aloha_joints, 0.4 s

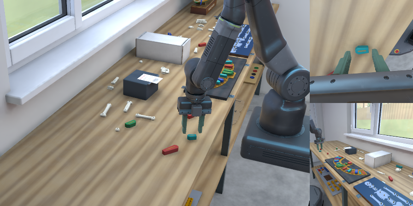R joints -33 37 123 -1 20 96, 348 107 40, 1 0 -100, -88 -47 -1, 46. Torso joints 427. Base. Camera 35 1392 833, 30 -83 -47, -94 -35 3
[-0.572, 0.653, 2.142, -0.013, 0.341, 1.667, 0.42, 0.427, 0.000, 0.000, 0.000]

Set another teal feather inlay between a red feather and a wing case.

[-0.564, 0.693, 2.136, 0.012, 0.310, 1.627, 0.42, 0.427, 0.000, 0.000, -0.001]
